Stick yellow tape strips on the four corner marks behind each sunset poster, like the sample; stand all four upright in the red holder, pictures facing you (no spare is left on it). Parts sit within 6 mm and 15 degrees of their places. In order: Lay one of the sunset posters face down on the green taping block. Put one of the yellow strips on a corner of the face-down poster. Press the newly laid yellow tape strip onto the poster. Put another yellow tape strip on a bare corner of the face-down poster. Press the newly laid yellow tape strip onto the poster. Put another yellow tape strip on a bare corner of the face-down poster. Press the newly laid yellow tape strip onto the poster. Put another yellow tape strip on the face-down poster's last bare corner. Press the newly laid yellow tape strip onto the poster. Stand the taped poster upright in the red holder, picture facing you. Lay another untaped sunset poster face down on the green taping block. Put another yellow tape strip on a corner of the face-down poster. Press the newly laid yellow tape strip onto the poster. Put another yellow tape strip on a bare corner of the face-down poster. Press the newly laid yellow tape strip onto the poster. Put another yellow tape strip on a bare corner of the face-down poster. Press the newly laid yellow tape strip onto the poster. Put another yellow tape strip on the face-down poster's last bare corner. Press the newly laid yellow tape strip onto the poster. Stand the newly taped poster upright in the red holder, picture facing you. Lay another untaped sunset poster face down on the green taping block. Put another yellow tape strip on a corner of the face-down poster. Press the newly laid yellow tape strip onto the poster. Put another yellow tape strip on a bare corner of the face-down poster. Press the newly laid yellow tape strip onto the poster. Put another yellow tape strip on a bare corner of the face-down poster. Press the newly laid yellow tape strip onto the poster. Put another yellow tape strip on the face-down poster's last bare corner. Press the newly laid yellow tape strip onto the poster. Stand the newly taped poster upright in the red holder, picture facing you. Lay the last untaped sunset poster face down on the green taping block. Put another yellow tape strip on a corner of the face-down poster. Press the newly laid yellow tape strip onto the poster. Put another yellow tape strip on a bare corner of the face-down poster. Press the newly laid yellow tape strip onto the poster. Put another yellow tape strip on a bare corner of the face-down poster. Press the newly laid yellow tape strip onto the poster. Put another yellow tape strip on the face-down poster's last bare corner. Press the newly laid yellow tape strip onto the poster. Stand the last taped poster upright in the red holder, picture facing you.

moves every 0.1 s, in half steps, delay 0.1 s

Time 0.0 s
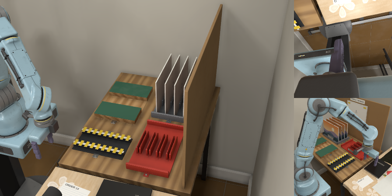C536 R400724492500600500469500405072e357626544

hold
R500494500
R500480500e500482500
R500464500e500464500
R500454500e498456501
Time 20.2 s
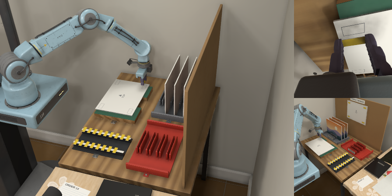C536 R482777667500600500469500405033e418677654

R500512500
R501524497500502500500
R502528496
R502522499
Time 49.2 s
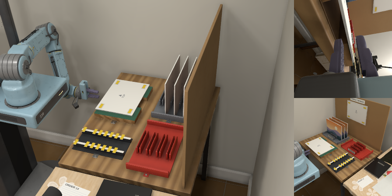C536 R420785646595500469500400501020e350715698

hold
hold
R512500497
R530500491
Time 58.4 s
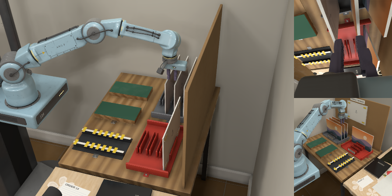C536 R514734612500600500595500470020e433671611

R505502596
R504502578
R502500560
R502500529
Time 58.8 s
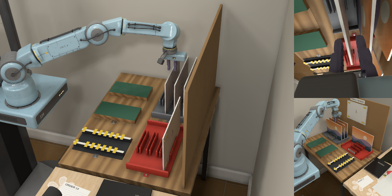C536 R515734630501600500595499469020e434678619

R501500509
hold
hold
R502522499
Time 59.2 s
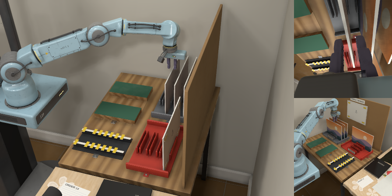C536 R515734631500600500595500469020e434679620

R503546498
R505552497
R506540499
R504520500
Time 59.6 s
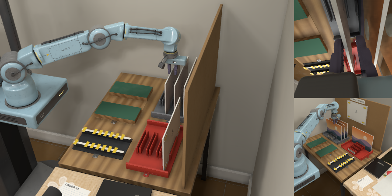C536 R516744631500600500595500470020e436684619

hold
hold
R500500500500500500480
hold
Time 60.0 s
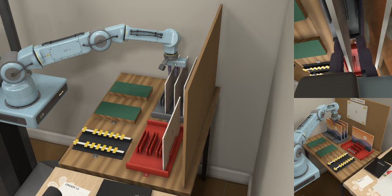C536 R516744631500600500595500469020e436685619

hold
hold
hold
hold
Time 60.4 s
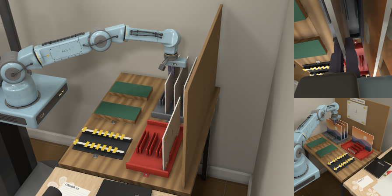C536 R516745631500600500595500469004e436685619

hold
Re501506509
hold
Re500504512
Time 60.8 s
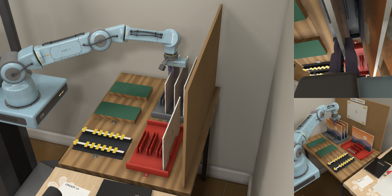C536 R517745631500600500595500470004e436686620

hold
Re500506512
R500496500
R497478502
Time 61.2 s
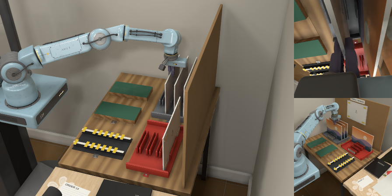C536 R517744631500600500595500469004e435687622

R494458501498500497500
R486448504496500490500
R478446509496500486500e455404549
R467464511495500484500
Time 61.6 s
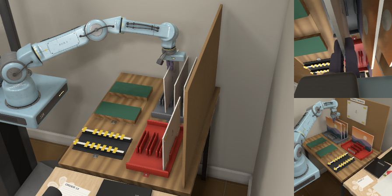C536 R513733632508600498595491469004e430672629

R460488511495500484500
R457500510495500484500
R455502511492500484500
R444504516493500481500
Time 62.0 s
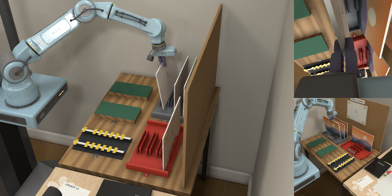C536 R504733634519598494593480470004e417656639

R433506518493500478500
R428506517491500475500e423446550
R421512516489500471500e417454556
R412518517488500470500e416462555
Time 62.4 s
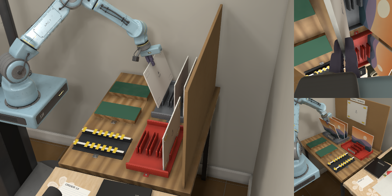C536 R488735638538592488588461472004e401644649

R407524513489500467500e418474553
R409530509488500465500e427488553
R413534507487500464500e435502555
R416538505487500464500e444520558
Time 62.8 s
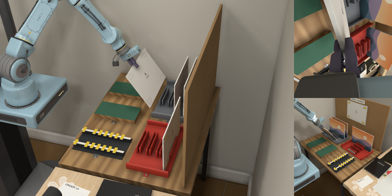C536 R468741641560577481574437476004e384640661

R422542504488500465500e453540565
R427544501488500465500
R434546501488500465500
R441550499487500464500
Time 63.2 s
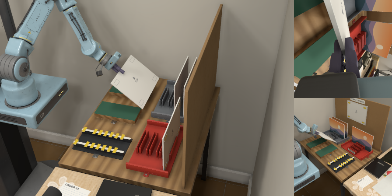C536 R452750641578557475554418483004e374653677

R447552498487500464500
R452554499489500464500e436642580
R460558499489500464500e445644560
R465562501488500462500e455640545
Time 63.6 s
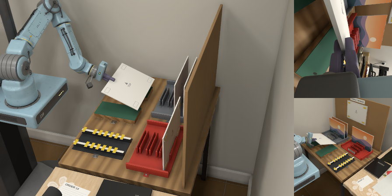C536 R441762641591530471529405491004e361683694

R471562502488500465500e448646530
R473560503489500467500
R478550499492500472500e474604504
R485536498495500480500
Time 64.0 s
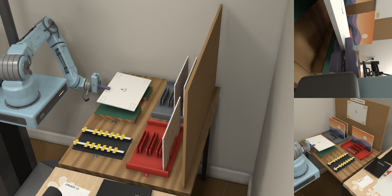C536 R435774641595504470504400499004e351711698

R494520499
hold
hold
hold
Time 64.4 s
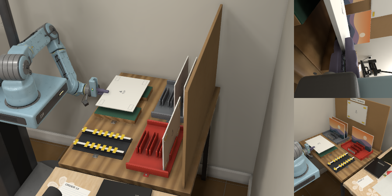C536 R434777641595500470500400500004e350716698

hold
hold
hold
R499498503
hold
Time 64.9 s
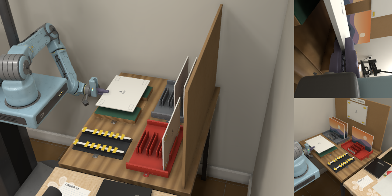C536 R434777641595500470500400500004e350715698

hold
R500504500
R502518499
R501532497
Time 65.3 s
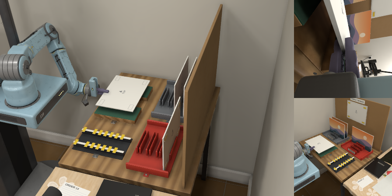C536 R434779641595500470500400500004e350717697

R499532498
R500526500500500500514
R500514500
hold
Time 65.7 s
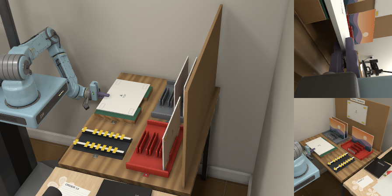C536 R434784641595500470500400500014e351722697

hold
hold
hold
R486508504e507494500
R470512509500502500524e510486501
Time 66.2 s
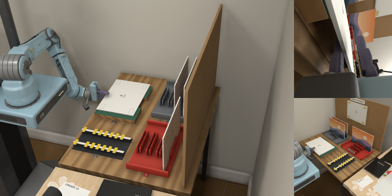C536 R433785642595500470500400500020e351721697

R456500513507506503500e505462504
R452486513513510506500e500438507
R469474507520516509500
R493466500525520513500
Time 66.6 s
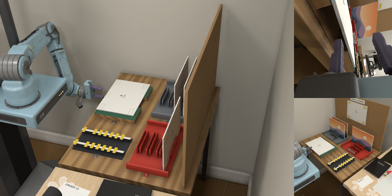C536 R424782644593507463504401491044e353709698

R503466493528522515500
R503468489528524515500
R504470476528524515500
R509476461528522515500
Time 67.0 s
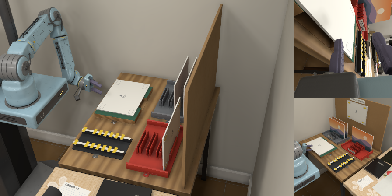C536 R425775640582529450512407465044e363687694

R515480441527522514500
R519486425527522514500
R521488416528522515500
R520488412528522515500e607436422
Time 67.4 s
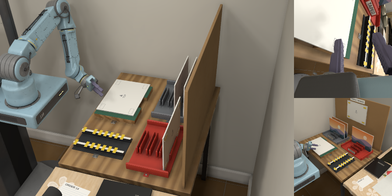C536 R429772626570547446514417447044e381673683

R519490413528522515500e608438405
R522490414528522515500e603438389
R520490415527522514500e592438379
R520490415527522514500
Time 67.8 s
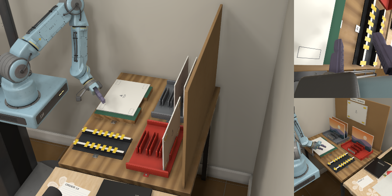C536 R433770607555565447512432428044e404659660

R521492416528522515500
R521494416528522515500
R522500418528522515500
R523504420528522515500
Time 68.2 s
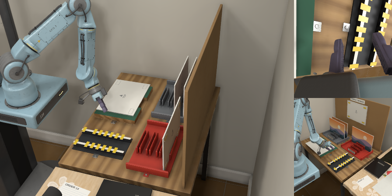C536 R437769589538581455505450414044e416648630

R524508421528522515500
R525510426527522514500
R524514429527522514500
R524516429528522515500
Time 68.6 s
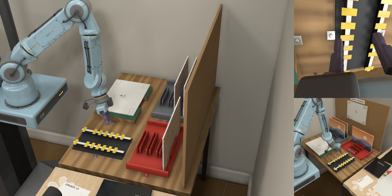C536 R443771572522592469494469405044e420645603

R524518429528522515500
R525520430527522514500
R527520429527524514500
R525520435527522514500
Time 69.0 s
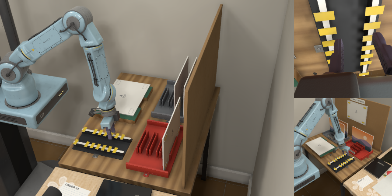C536 R448775556507599487479488403044e422649583

R521514447524518511500
R515510460517514508500
R508506479510506505500
hold
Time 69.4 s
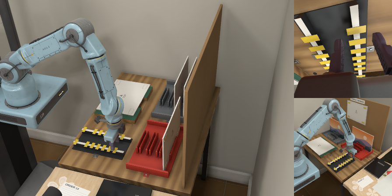C536 R452778547500600500470500405044e424655573

hold
hold
R497516499
R496532498500502500500
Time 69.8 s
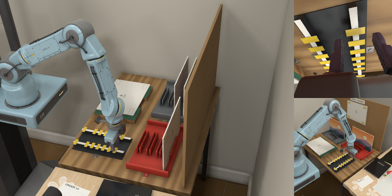C536 R451780547500600500470500405044e424656573

R497536499
R497526499
R498514497
hold
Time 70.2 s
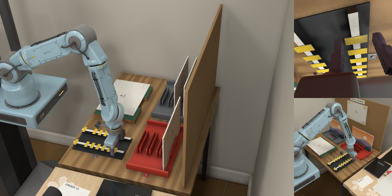C536 R451785547500600500469500405044e426660570

hold
R500500500499500498487
hold
R500500500500500500500
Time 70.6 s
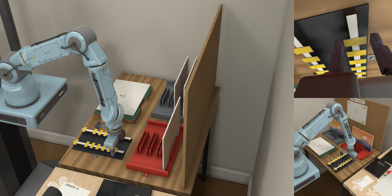C536 R451785546500600500469500405034e426660570

hold
R499496503500500500496
R499476503
R504458510
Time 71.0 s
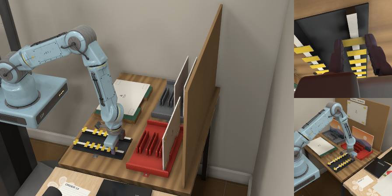C536 R451783547500600500469500405033e425658571

R513462544
R521476579e508482577
R527488601e514494590
R528496602
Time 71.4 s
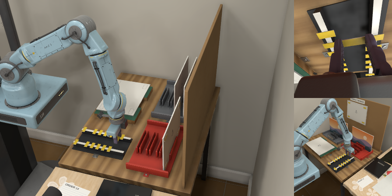C536 R455777562500600500469500405033e426654585

R527500601
R527500604
R528500605
R528502602
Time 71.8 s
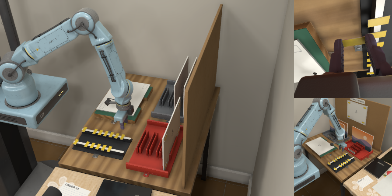C536 R461777585500600500469500405033e427654604

R528502602
R527500603
R528498605
R530500604
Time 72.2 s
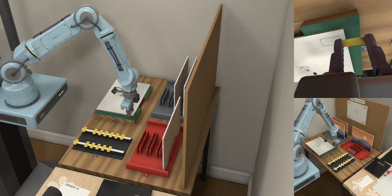C536 R467777607500600500469500405033e425657622

R528500602
R530500604
R528500602
R527500604e483532567
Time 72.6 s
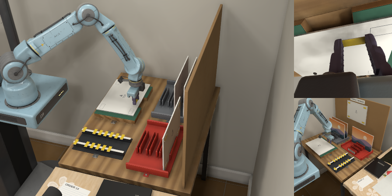C536 R474777630500600499469499405033e422663637

R527500604e484538564
R527500603503498501500e485540556
R527500601e488544550
R527500596500500500500e490544541
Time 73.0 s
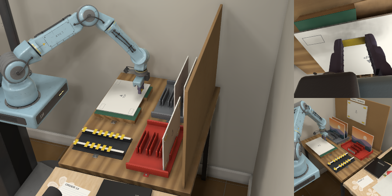C536 R480777652500600500470500405033e419672650

R523500582e496542531
R515500559e497530521
R506500529e497516511
R503500508
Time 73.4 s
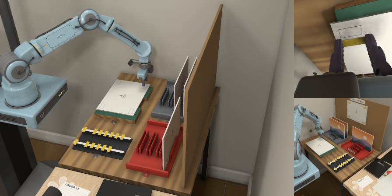C536 R483777666500600500470500405033e418679656

hold
hold
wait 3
R499500498
hold
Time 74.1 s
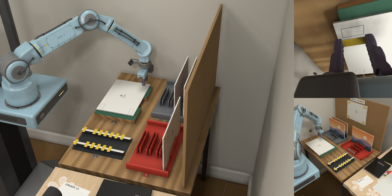C536 R483777666500600500470500405033e418679655

hold
hold
R500514500
R500524500
R500528500
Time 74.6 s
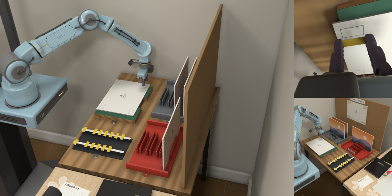C536 R483779666500600500470500405033e418681656

R500522500500502500500
R500514500
R501506502500500500510
R500502500500500500505
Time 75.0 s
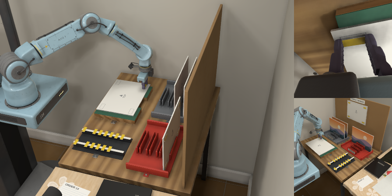C536 R483783666500600500469500405033e419683656

hold
hold
R500498500500500500506
R501494502
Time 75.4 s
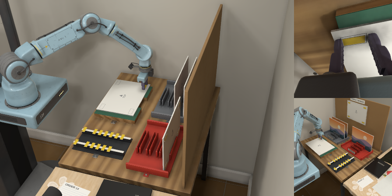C536 R483783666500600500469500405038e419683656

R499490498
R495492480
R489498464
R492504472
